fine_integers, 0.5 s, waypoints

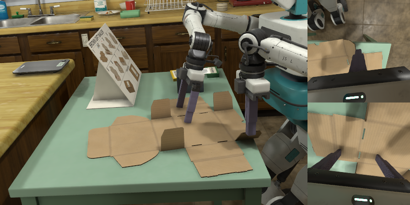R 484 -8 17, 27 -2 -96, 7 100 0, 127. L 371 291 63, 1 1 -100, 8 100 1, 0. Base. Camera 803 1156 557, -17 -91 -38, -97 21 -8
48430,-819,1734,1065,28704,-137,12737,37087,29140,6282,1207,31313,118,0,0,0,0

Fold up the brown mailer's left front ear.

48428,-767,431,1129,28793,-135,12757,36620,21963,5501,1339,31194,-3898,26,-10,-11,-4
